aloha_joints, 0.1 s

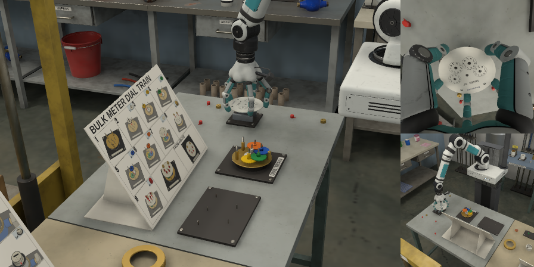R joints 20 45 108 0 26 -35, 525 -170 75, 0 0 -100, 96 26 0, 113, tips 0 -66 147, 61 -20 146, 37 52 147, -38 51 147, -61 -20 146. Torso joints 824. Base. Camera -23 1389 852, 37 -80 -47, -92 -40 -4
[0.351, 0.789, 1.891, 0.001, 0.459, -0.617, 0.71, 0.000, -0.066, 0.147, 0.061, -0.020, 0.146, 0.037, 0.052, 0.147, -0.038, 0.051, 0.147, -0.061, -0.020, 0.146, 0.824, 0.000, 0.000, 0.000]

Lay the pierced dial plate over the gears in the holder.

[0.284, 0.711, 1.996, 0.002, 0.435, -0.552, 0.62, 0.000, -0.064, 0.147, 0.056, -0.018, 0.147, 0.035, 0.048, 0.147, -0.035, 0.048, 0.147, -0.055, -0.018, 0.146, 0.824, 0.000, 0.000, 0.000]
